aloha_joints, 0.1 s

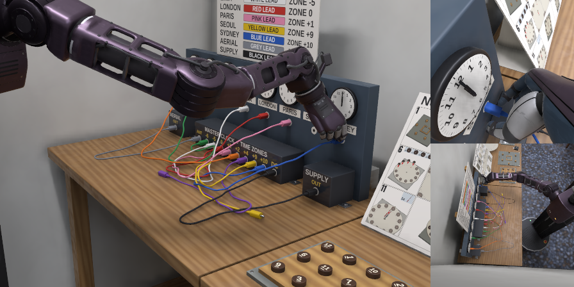R joints 14 64 4 68 40 -71 120, 450 -642 156, 69 2 -72, -45 -77 -45, 15, tips 12 20 104, 12 59 105, 6 37 55, -8 36 49, -19 35 44. Torso joints 721. Base. Camera -693 -819 492, 88 36 -31, 38 -92 0
[0.249, 1.117, 0.061, 1.180, 0.698, -1.235, 2.098, 0.19, 0.012, 0.020, 0.104, 0.012, 0.059, 0.105, 0.006, 0.037, 0.055, -0.008, 0.036, 0.049, -0.019, 0.035, 0.044, 0.721, 0.000, 0.000, 0.000]

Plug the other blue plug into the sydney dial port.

[-0.028, 1.241, 0.180, 1.378, 0.823, -1.249, 2.244, 0.23, 0.012, 0.018, 0.104, 0.012, 0.062, 0.104, 0.006, 0.036, 0.061, -0.008, 0.034, 0.054, -0.018, 0.033, 0.048, 0.720, 0.000, 0.000, 0.000]
